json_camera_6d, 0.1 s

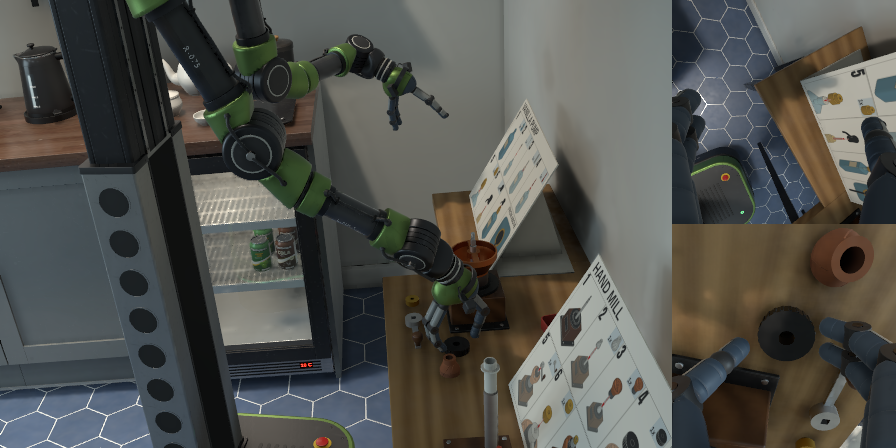R 236 219 1595, 10 89 45, -94 23 -24, 57, tips 0 -38 145, 12 37 147, -12 37 147. L 216 -274 2126, 50 72 48, 75 -9 -65, 126, tips 0 75 145, 12 -74 147, -12 -74 147. Base. Camera 974, -10 -88 -45
{"right": {"position": [0.236, 0.219, 1.595], "rotation": [0.322, 0.403, -0.857, -0.941, 0.234, -0.244], "gripper": 0.057, "thumb": [0.000, -0.038, 0.145], "index": [0.012, 0.037, 0.147], "middle": [-0.012, 0.037, 0.147]}, "left": {"position": [0.216, -0.274, 2.126], "rotation": [0.427, -0.691, 0.583, 0.752, -0.086, -0.654], "gripper": 0.126, "thumb": [0.000, 0.075, 0.145], "index": [0.012, -0.074, 0.147], "middle": [-0.012, -0.074, 0.147]}, "base": [0.000, 0.000, 0.000]}

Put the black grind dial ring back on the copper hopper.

{"right": {"position": [0.237, 0.232, 1.601], "rotation": [0.321, 0.402, -0.858, -0.941, 0.233, -0.244], "gripper": 0.049, "thumb": [0.000, -0.033, 0.145], "index": [0.012, 0.032, 0.147], "middle": [-0.012, 0.032, 0.147]}, "left": {"position": [0.216, -0.274, 2.127], "rotation": [0.427, -0.691, 0.583, 0.752, -0.086, -0.654], "gripper": 0.126, "thumb": [0.000, 0.075, 0.145], "index": [0.012, -0.074, 0.147], "middle": [-0.012, -0.074, 0.147]}, "base": [0.000, 0.000, 0.000]}
